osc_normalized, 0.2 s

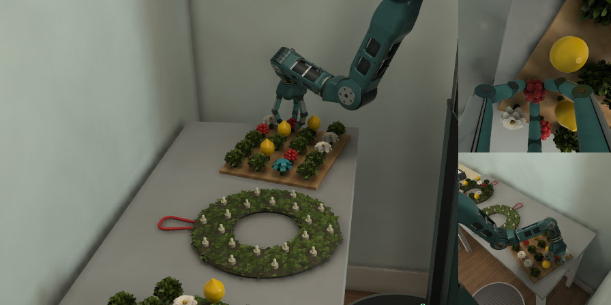R 363 -326 898, 0 0 -100, 28 96 0, 37, tips 0 -26 152, 23 14 151, -23 13 152. Base. Camera 331 1445 1695, 12 -88 -45, -99 -10 -7

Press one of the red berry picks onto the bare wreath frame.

[0.000, -0.001, 0.043, 0.000, 0.000, 0.000, 0.70, 0.000, 0.000, 0.000, 0.000, 0.000, 0.000, 0.000, 0.000, 0.000, 0.000, 0.000, 0.000]
